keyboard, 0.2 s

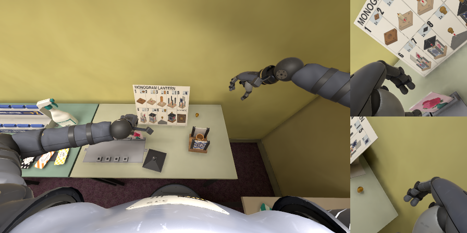R 299 466 444, 0 100 0, -47 0 88, 55, tips 15 12 124, 24 82 126, 7 82 125, -10 40 66, -21 39 59. L -219 619 330, -21 98 0, -1 0 -100, 35, tips 15 -22 125, 24 -72 125, 6 -72 125, -10 -40 66, -21 -39 60. Base. Camera 757, 0 83 55, 100 0 0

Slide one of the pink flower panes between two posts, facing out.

L> a2 f2
